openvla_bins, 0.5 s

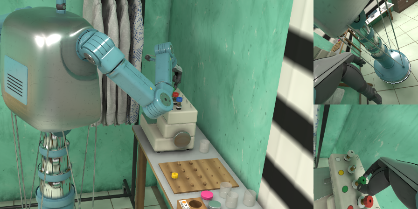R 72 -75 2049, -7 92 39, 63 -26 73, 14, tips 16 26 124, 16 65 125, 7 45 62. L -516 34 2173, -13 88 45, -61 -43 67, 96, tips 15 12 123, 21 -106 124, 4 -106 125. Base. Camera 1752, 6 -92 -40

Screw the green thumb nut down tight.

127 128 127 128 130 129 46 128 128 128 128 130 128 128 127 136 128 128 128 128 128 128 255 128 128 128 128 128 128 128 128 128 128 128 128
